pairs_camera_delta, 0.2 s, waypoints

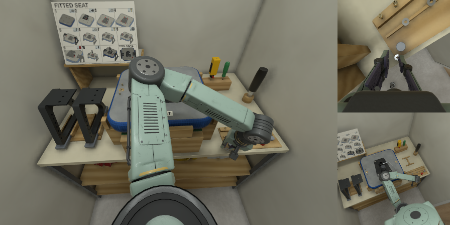R 273 150 632, 3 41 91, 85 47 -24, 24. Base. Head -4 47. Camera 1328, 0 -68 -73

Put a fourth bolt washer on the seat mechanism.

position x=+4 y=+1 z=+1 rotation rx=-2.8 ry=+8.5 rz=+1.7 | base forward=+0 left=+0 turn_left=+0.0
